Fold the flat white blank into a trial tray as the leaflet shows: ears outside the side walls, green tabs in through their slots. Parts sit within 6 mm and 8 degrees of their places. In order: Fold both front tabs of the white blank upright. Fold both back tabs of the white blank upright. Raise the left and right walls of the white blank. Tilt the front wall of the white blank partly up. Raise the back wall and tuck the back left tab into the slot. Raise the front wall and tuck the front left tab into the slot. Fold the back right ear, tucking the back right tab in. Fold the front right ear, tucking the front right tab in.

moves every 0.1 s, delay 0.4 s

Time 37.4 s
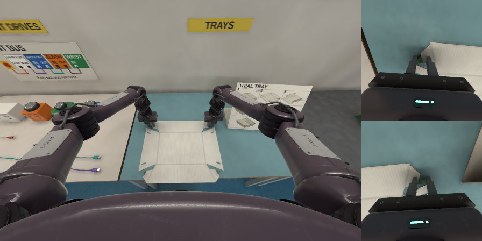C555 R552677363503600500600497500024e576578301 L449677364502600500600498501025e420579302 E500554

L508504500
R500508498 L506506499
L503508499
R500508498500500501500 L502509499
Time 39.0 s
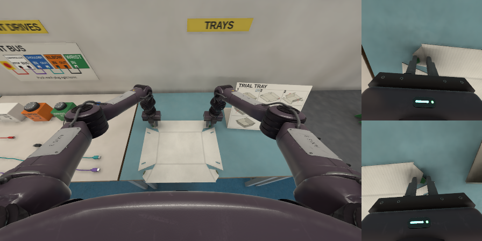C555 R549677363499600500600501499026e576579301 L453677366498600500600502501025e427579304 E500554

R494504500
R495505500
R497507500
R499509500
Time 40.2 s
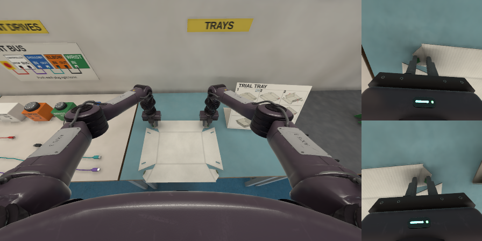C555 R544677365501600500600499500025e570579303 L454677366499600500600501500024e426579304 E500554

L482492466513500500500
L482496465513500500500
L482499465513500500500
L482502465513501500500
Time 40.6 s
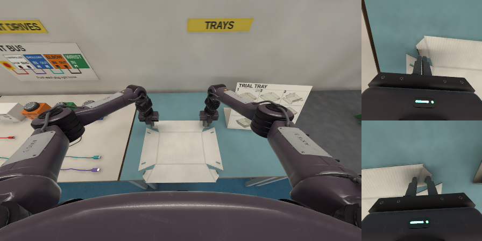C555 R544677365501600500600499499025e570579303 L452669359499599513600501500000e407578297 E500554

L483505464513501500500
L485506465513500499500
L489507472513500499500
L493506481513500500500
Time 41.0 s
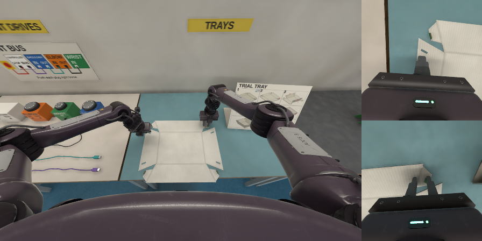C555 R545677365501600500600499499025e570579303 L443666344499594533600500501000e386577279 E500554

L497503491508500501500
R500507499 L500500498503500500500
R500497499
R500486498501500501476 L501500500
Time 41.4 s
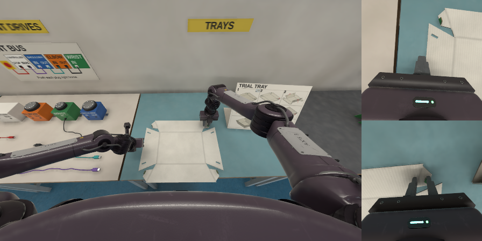C555 R545677365502600500600498499025e570579303 L436669330500586551600500500000e375572261 E500554

R503479493505500501500
R506479485510499501500
R512483476513500501500e554503474
R517487469513500501500e554504467
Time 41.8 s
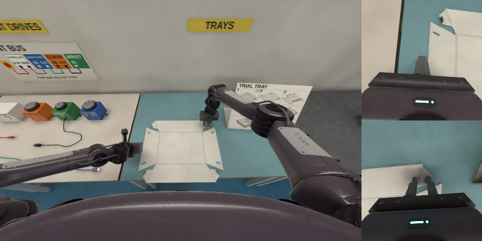C555 R545677364501600500600499500024e571579302 L435669327500582557600500500000e373572257 E500554

R520492466513500501500
R519496465513500500500
R519499464513499500500
R519502464513499501500
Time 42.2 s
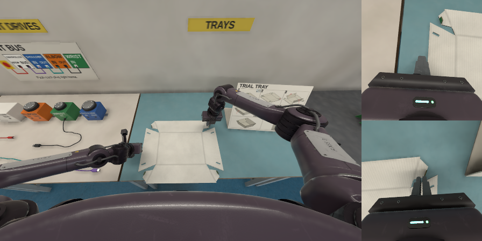C555 R547668358501599513600499500000e591577294 L435669326500582557600500500000e373571255 E500554

R519504464513500501500
R518506464513500501500
R513506471513499501500
R508505479513500500500
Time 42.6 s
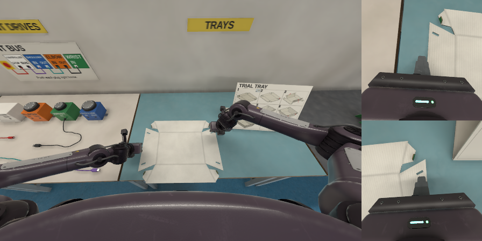C555 R555666343501594533600499500000e611576276 L435669326500582557600500500000e373571256 E500554

R504503489509500500500
R502501496504500500500
hold
hold
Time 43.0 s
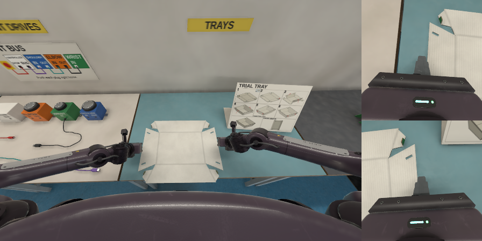C555 R562668329500586550600500500000e623572258 L435669326500582557600500500000e372571256 E500554

hold
hold
L500500499
R499500500
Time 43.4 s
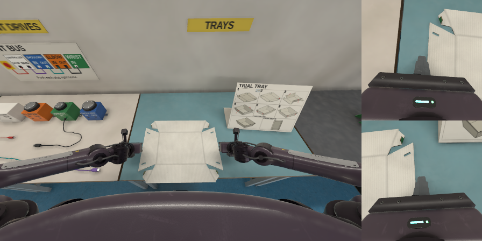C555 R564669326500582557600500500000e625572253 L435669327500582557600500500000e373572256 E500554

hold
R500500500
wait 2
R499511500 L500511500
R497521501 L501522501
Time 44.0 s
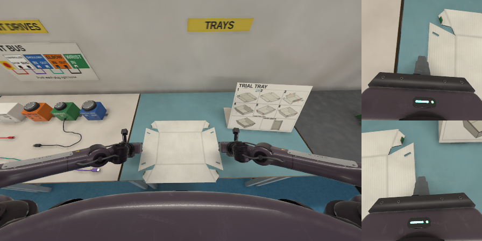C555 R564669326500582557600500500000e624572254 L435669327500582557600500500000e373572256 E500554

R497519501 L501520500
R498511500 L501511500
R495504498 L504504498
R493502498 L508502498
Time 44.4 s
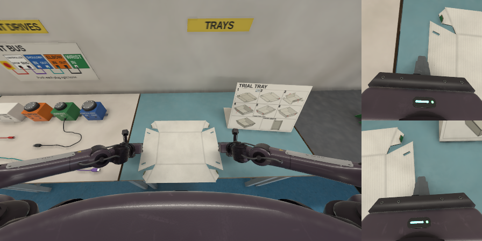C555 R563673327500582557600500500000e624573255 L435673327500582557600500500000e373573257 E500554

R489502499 L511502499
R488501499 L511501500
R490496499 L509496500
R493489499 L505489501
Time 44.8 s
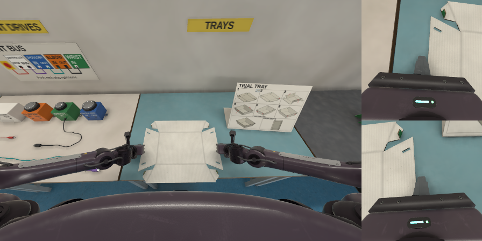C555 R562677328501582558600499500000e622576257 L436677328499582558600500501000e375576260 E500554

R492484500 L506484500
R491482498 L508483497
R491482497 L509482497
R492485498 L508485499
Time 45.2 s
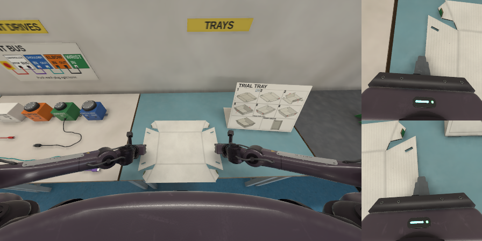C555 R560676327502582557600499499000e621577258 L438676327498582557600502501000e376577260 E500554

R499501499 L501501500
R506517500 L494516500
R508521500 L492520499
R506516499e497503504 L494516498
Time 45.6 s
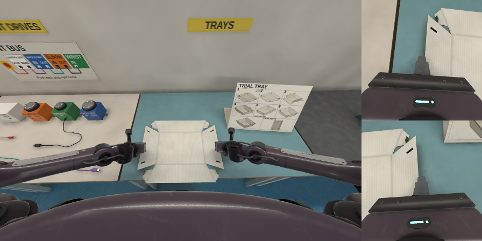C555 R559669327502582557600498499000e623575257 L439669327499582557600501501000e374575259 E500554

R500508499 L500509498
R494500499 L506500499
R492489498 L509489499
R491478499 L509478500
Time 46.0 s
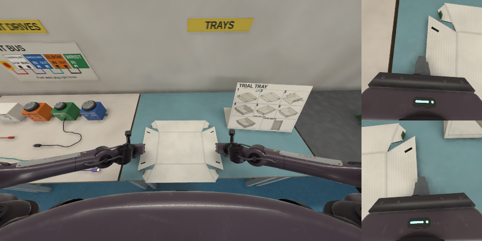C555 R561675327500582557600500500000e622576256 L437675327500582557600500500000e375576259 E500554

R487474499 L512473499
R485474498 L515474499e500494505
R481476499 L518476499
R478479499 L521479500
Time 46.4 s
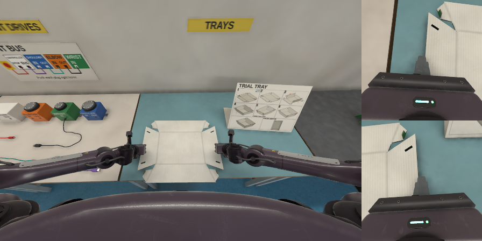C555 R560674327501582557600499499000e622576257 L438674327499582557600501500000e375577259 E500554

R475482499 L525483500
R473487499 L528487500
R470492499 L530492500
R470495499 L529494500500500499500
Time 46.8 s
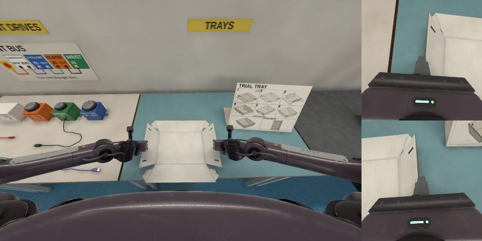C555 R554663327502582558600499499000e622574258 L444663327499582557600501501000e375574260 E500554

R476496499500500505500 L524496500500500496500
R483498499500500509500 L518498499500500492500
R486498498500500510500 L515498498501500490500
R486498498500500510500 L514498498501500490500
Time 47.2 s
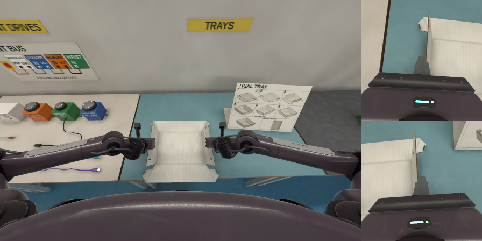C555 R543658327501582558600499500000e619578264 L455658327500582557600500500000e379578266 E500554

R485501498500499510500 L514500499500500490500
R486504499500499510500 L514503500500500489500
R486504500500500510500 L514505500500500489500
R485505499500500510500 L514505499500501490500
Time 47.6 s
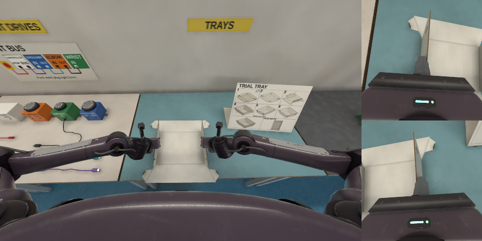C555 R535657327491581557599512499000e617580265 L463657327509581558599489500000e380580268 E500554

R482509498500500509500 L518509499501501492500
R481512498500500507500e491510508 L520512499501500494500
R486510499 L515510499500500496500
R496502500 L504503499
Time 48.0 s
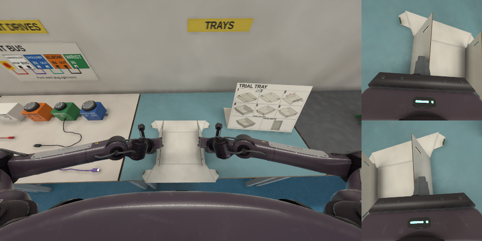C555 R529659327479579557597526499000e617581264 L469659327522579557596473501000e380580266 E500554

R517489499 L483489498e489484493
R536477499 L463477498500500501500
R545476498500500496500 L455475498500500504500
R540479499501499493540 L459480496500500506500
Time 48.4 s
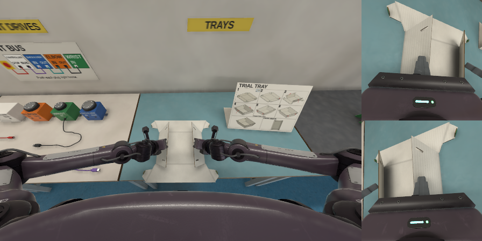C555 R523663327473577557594534500000e615584266 L475663327528577557594466500000e382584267 E500554

R513484503502492493540 L482486488497502503500
R484488506502485495540 L506491477494504499500
R467493505502482496540 L517494469493504497500
R462496503503482496540 L518497464492504496500
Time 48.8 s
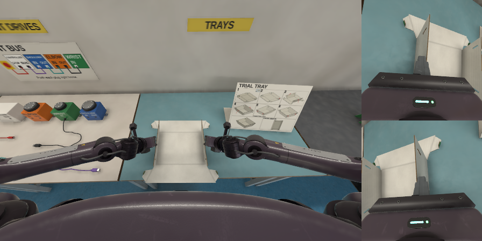C555 R538654327475578557595530500000e622574258 L460654327525578557595469500000e375574261 E500554

R460499500503482496540 L517499460492504496500
R460502498503482496540e481510528 L516501458493504496500
R461506497502482496540 L515505459493504496500
R462509497502482496540 L514507460492505495500
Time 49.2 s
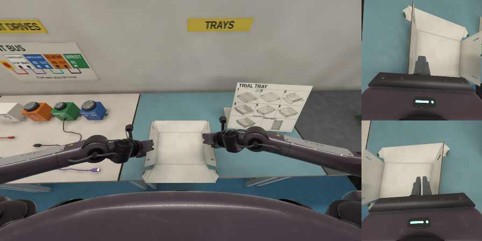C555 R530650329469578554595523522012e622573260 L462650316529582549595468498000e372569256 E500554

R464514496503482496538 L512510460492505495500
R466517496503482496500 L511513460493504496500
R468520495503482496500 L510515461493504496500
R471523495503482496500 L508518462493505495500
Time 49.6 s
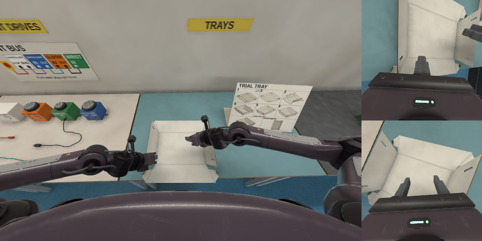C555 R513652329460579547586515548070e614578272 L469652298537585537592461496000e371569254 E500554

R476528494502481496500 L505523465493505495500
R481530494502482497500 L502527470493504496500
R487526496503482497500 L500524479493504496500e503506504
R494519496503483496500 L499518487493504496500e502503506
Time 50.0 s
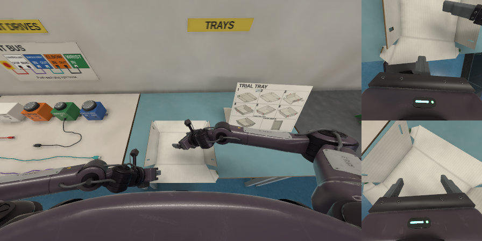C555 R498660328453580538570508571101e604584281 L473658281545586524589455495000e371570251 E500554

R499509498502490498500 L499509494
L501503497498501499500
L501500498
hold
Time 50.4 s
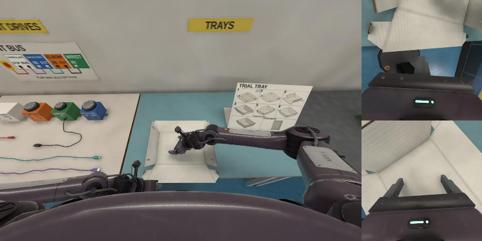C555 R490673326449581527547501588101e595588287 L474669270552585512586449494000e372573250 E500554

R501500499
hold
L501500500
R501500500 L502500501
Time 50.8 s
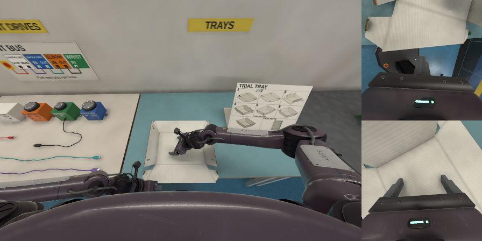C555 R490674326448582525542500591101e593588288 L474670269553584508585447495000e372573250 E500554

hold
L501499499
hold
hold
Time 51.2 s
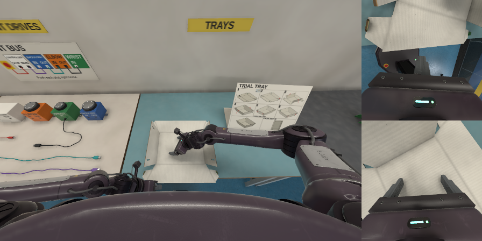C555 R490674326448582525543500590101e593588288 L474671269553584508585447495000e372573250 E500554

R500503499
R500509499
R501511499
R503511499
R503512499
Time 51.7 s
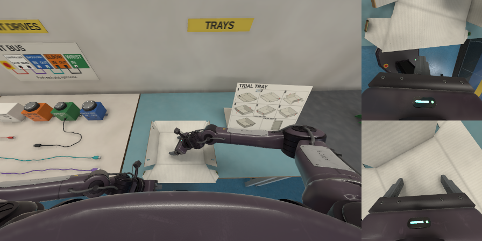C555 R490675326448582525543500590101e593588288 L474670270553584509585447495000e372574251 E500554

R503513499499500498500
hold
hold
hold
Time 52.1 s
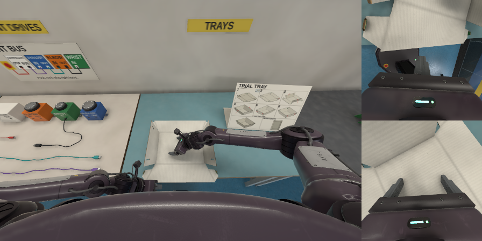C555 R489676327447581525543500591101e592589288 L474671270553584509585447495000e372574252 E500554

L498507501503500501500
R503515498 L497514502506500501500
R503516498 L497517502507500500500
L497516502507500500500
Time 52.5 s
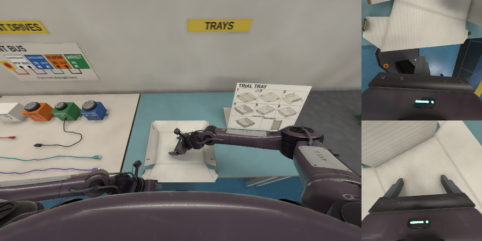C555 R489676327447581525543500591101e592589289 L474671270553584509585447495000e372574252 E500554

L498512503507500500500
L499508505506500500500
L499504510504500500500
L500500514
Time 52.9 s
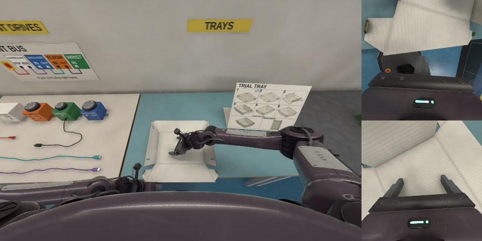C554 R489676328446580525543500591101e592589289 L472677271553584516585448490000e373576252 E500554

L500496511
L500490509
L500483510498499499500
L501477511495499499500
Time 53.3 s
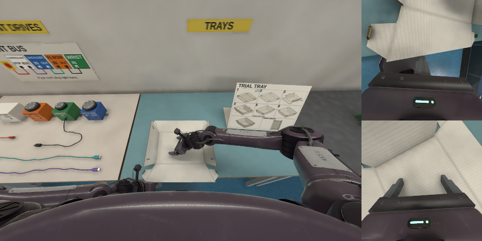C554 R489676328446580525543500591101e592589289 L472680274553582522585449486000e373579251 E500554

R503517498 L501474514492499500500
L501474517489499500500
L501475520488500499500
L501478522489500499500
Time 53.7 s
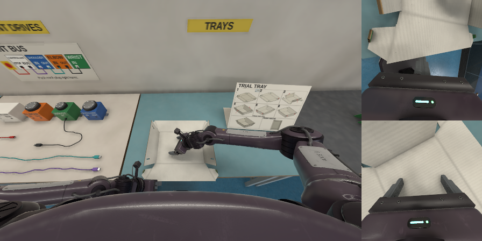C554 R489676328446580525543500590101e592589289 L472675276553583518585448488000e373577252 E500554

L501482523493499500500
L500487522
L500493516
hold
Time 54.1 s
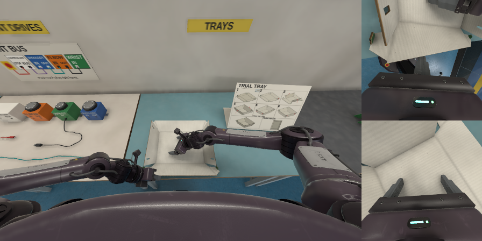C554 R489676328446580526543500590101e592589289 L472664280553585502585447496000e372572255 E500554

L500507494
L500514481
L500514474
L499506474501500501540
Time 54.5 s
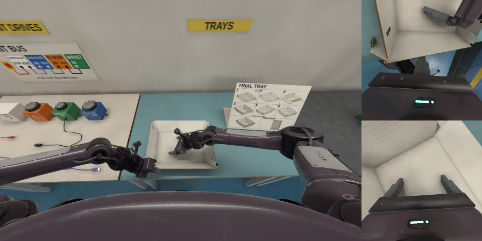C554 R489676328446580526543500590101e592589289 L472659286553585499585447499000e373571259 E500554

L495488487502500504540
L492471504502500507540
L486468523502500508540
L481474537503500509540e501490512
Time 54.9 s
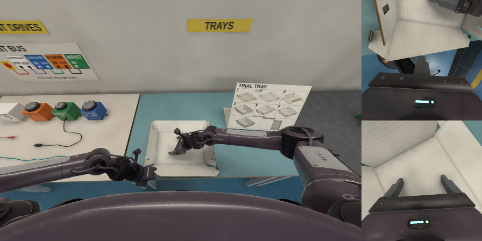C554 R489676328446580525543500590101e592589289 L472664277553585500585447499000e372572256 E500554

L481482546503500509533e504494520
L483489551503500509500
L485494553503501509500
L487496553503501509500
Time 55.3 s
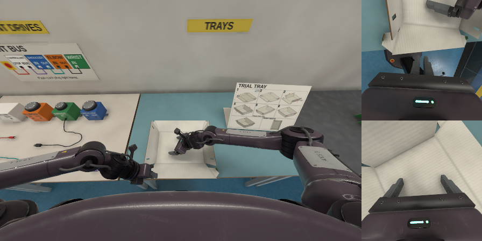C554 R489676328446580526543500590101e592589289 L467653282544590503590456497016e371567254 E500554

L490498553503500508500
L491499553503500509500
L493500553503500509500
L494501554504500509500e523500534
